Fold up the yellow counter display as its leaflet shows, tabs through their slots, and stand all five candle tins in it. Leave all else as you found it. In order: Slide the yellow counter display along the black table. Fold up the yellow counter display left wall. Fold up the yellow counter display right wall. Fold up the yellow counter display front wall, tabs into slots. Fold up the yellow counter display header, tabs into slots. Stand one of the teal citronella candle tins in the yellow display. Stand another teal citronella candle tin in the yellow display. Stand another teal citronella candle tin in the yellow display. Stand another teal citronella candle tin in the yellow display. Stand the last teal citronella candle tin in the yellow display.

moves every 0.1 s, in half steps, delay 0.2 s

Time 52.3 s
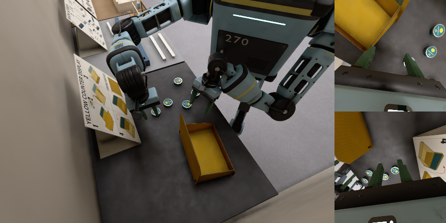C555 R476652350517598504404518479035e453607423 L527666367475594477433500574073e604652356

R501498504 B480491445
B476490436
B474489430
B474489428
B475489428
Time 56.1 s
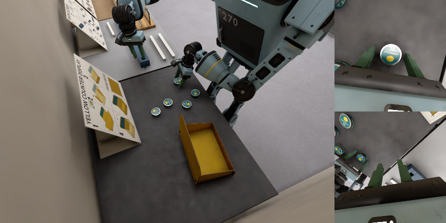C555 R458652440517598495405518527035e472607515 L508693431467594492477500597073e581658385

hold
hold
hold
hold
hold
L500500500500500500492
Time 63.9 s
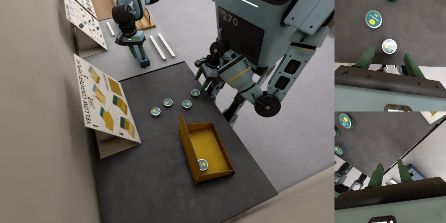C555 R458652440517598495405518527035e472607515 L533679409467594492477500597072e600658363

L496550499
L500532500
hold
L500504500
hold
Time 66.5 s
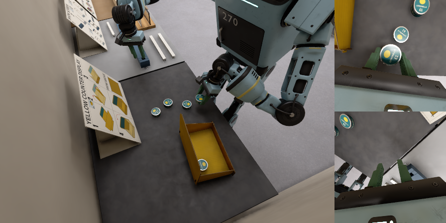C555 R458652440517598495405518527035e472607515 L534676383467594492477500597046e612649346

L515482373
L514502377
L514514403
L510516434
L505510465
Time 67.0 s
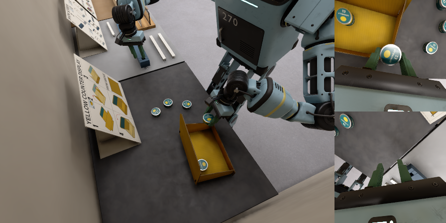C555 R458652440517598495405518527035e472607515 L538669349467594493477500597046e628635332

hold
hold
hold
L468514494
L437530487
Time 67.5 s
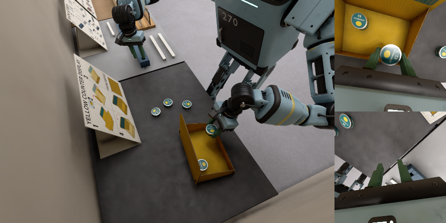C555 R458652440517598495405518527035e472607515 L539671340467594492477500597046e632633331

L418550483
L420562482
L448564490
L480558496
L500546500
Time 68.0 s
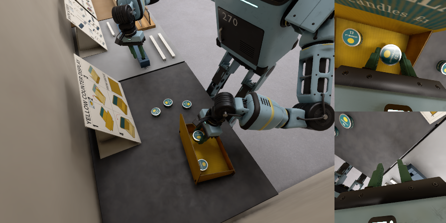C555 R458652440517598495405518527035e472607515 L523683336467594493477500597046e616640336

L502530499500500500511
L500516500
L500506500500500500500
hold
hold
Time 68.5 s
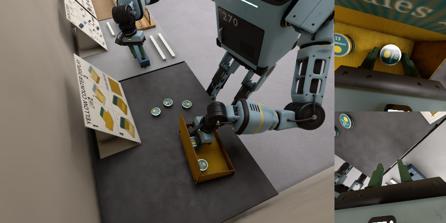C555 R458652440517598495405518527035e472607515 L522692336467594492477500597057e616642338

hold
L500488500
L500470500
L500438500
L499412503
L496390506
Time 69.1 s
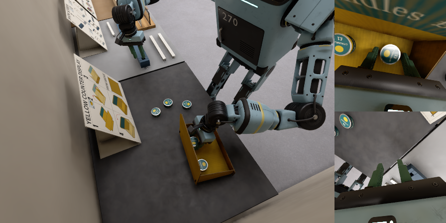C555 R458652440517598495405518527035e472607515 L522687336467594492477500597057e616640336

L494382513e475460475
L488396527
L482424546500500500504
L469472573
L460510595500500500505
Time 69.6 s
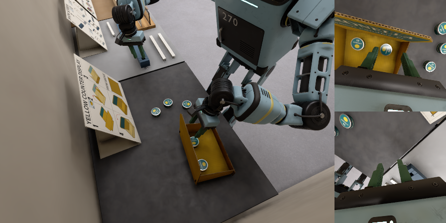C555 R458652440517598495405518527035e472607515 L520660340467594492477500597057e608632332

L453532608
L452538611500500500503
L453540612
L453538612500500500503
L454538610
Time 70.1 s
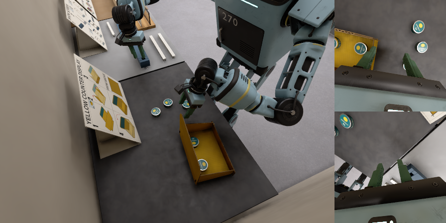C555 R458652440517598495405518527035e472607515 L508664367467594492477500597068e591640345

L457536605
L466530583
L476520556
L489510529
L497502509502500499503
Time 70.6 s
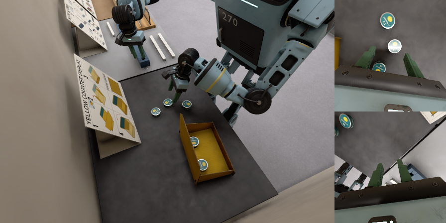C555 R458652440517598495405518527035e472607515 L498673391467594492477500597071e579644359

L500500500
hold
hold
hold
L489534493e505500496
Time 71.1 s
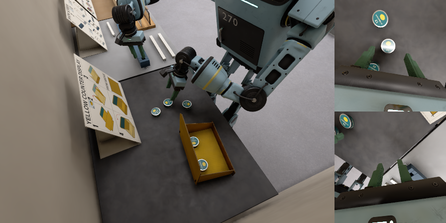C555 R458652440517598495405518527035e472607515 L496674395467594492477500597074e577645361

L481566487
L484578489
L492570494
L497550497
L500530500
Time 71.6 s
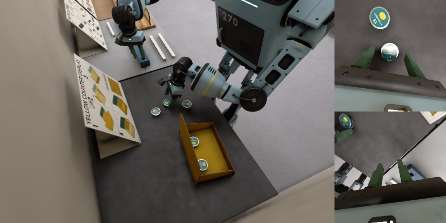C555 R458652440517598495405518527035e472607515 L493687393467594493477500597074e579646362

L500514500
hold
hold
L500500500500500500467
hold
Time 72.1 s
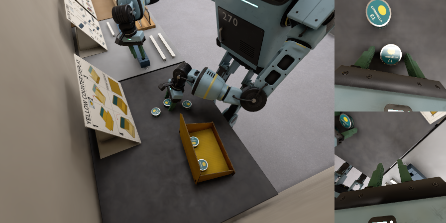C555 R458652440517598495405518527035e472607515 L493693393467594493477500597074e580648364

hold
hold
hold
hold
L500500500500500500492
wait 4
L500488500
L501472497
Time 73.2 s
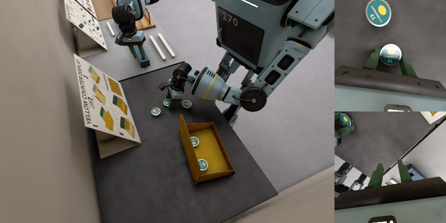C555 R458652440517598495405518527035e472607515 L493693393467594493477500597046e580648364

L510454484
L523444467
L541438444
L555438425e547480432
L560438415
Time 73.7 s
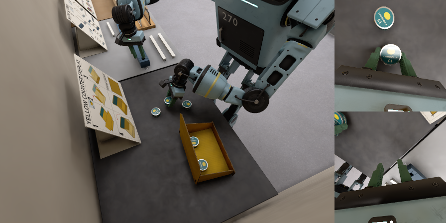C555 R458652440517598495405518527035e472607515 L496684389467594493477500597046e581646360

L564440412500500500500
L564444414
L564450412
L567470409
L568496406
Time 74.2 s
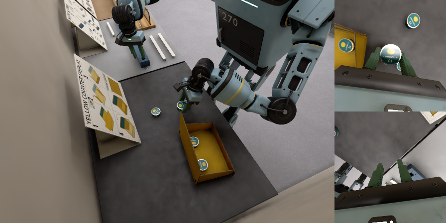C555 R458652440517598495405518527035e472607515 L514666365466594493477500597046e600639339

L570516405
L569524403e603470468
L569528403e599464474
L567528409
L553522430
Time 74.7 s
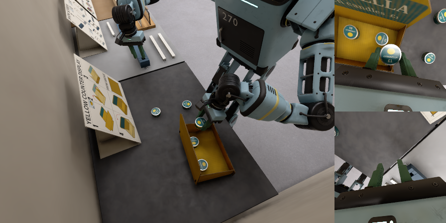C555 R458651440517598495405518527035e472607515 L532667340467594493477500597046e626632330

L535514453
L517506475
hold
hold
hold
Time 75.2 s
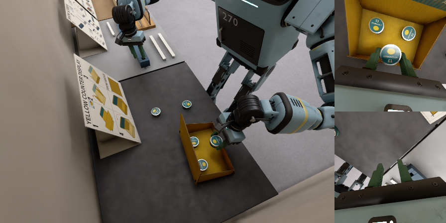C555 R458652440517598495405518527035e472607515 L542671326467594493477500597046e637627329

L482516497
L466536494
L460558494
L464570493
L480564496
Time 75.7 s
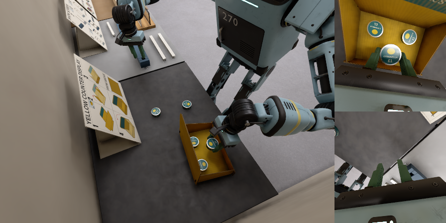C555 R458652440517598495405518527035e472607515 L537678325467594493477499597046e631632330

L496548499
L500536500
L501528502500500500511
L500516500
L500506500
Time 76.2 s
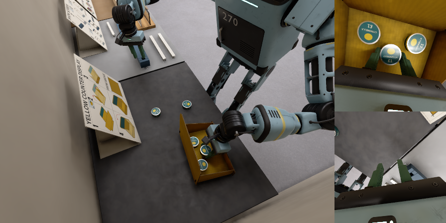C555 R458652440517598495405517527035e472607515 L534691325467594493477500597048e629636333

hold
hold
hold
L500484500
L500466500
L499436503
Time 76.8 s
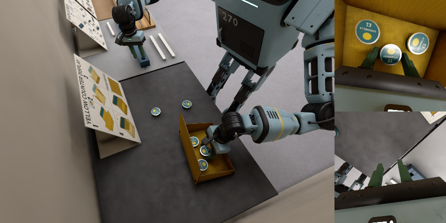C555 R458652440517598495405518527035e472607515 L534691325467594493477500597057e629637333

L496416514500500500503
L481418544
L471436577500500500505
L460452604
L457462617500500500504
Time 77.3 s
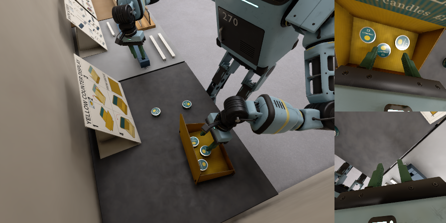C555 R458652440517598495405518527035e472607515 L531672334466594492477500597065e624634331

L454468623e414520526
L452470621500500500503
L444478611
L433490596
L411510569
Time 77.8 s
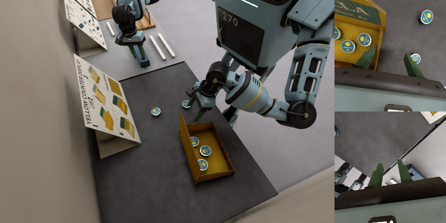C555 R458652440517598495405518527035e472607515 L518664365466594492477500597072e601639339

L391528546
L381540535
L384540530500502500500
L408532522
L437522514
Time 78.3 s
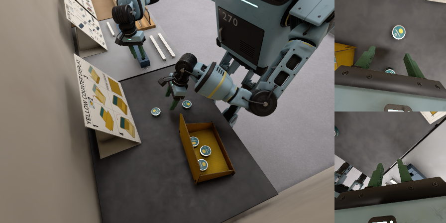C555 R458652440517598495405517527035e472607515 L492670378467594492477500597072e581639352

L468512506
hold
hold
hold
hold
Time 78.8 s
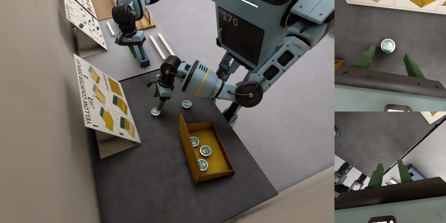C555 R458652440517598495405517527035e472607515 L481674381467594492477500597072e570637360

hold
L489534493
L480568485
L484580489
L490568495
L497550499
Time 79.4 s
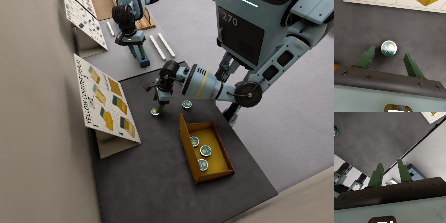C555 R458652440517598495405518527035e472607515 L478683379467594492478500597072e570639363

L500530500e501502502
L500514500
hold
hold
L500500500500500500469
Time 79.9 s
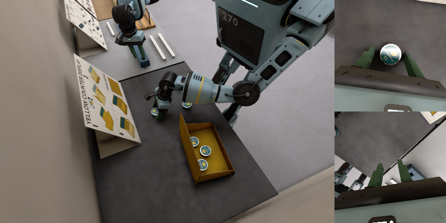C555 R458651440517598495405517527035e472607515 L478693378467594492478500597072e570640364

hold
hold
hold
hold
hold
